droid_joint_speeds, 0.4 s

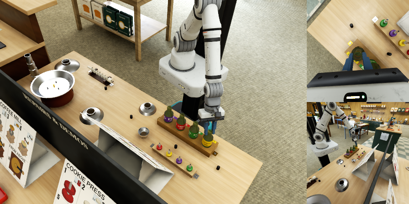R joints -59 29 118 -2 15 2, 330 451 128, 16 26 -95, 86 -51 1, 25. Torso joints 486. Camera 1032 822 1086, -47 -52 -72, -76 66 2

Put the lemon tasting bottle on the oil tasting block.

[0.00, 0.00, 0.00, 0.01, 0.00, -0.01, 0.64, 0.000]
